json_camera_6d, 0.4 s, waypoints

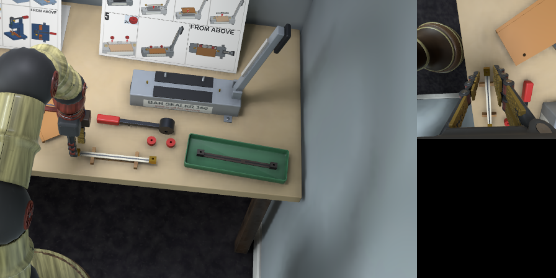R -359 15 1800, -11 49 86, 7 -86 50, 31. Camera 1665, 11 -49 -86
{"arm": {"position": [-0.359, 0.015, 1.800], "rotation": [-0.992, -0.114, -0.062, 0.068, -0.864, 0.499], "gripper": 0.031}}

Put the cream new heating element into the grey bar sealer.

{"arm": {"position": [-0.360, 0.028, 1.825], "rotation": [-0.993, -0.103, -0.061, 0.058, -0.862, 0.504], "gripper": 0.031}}
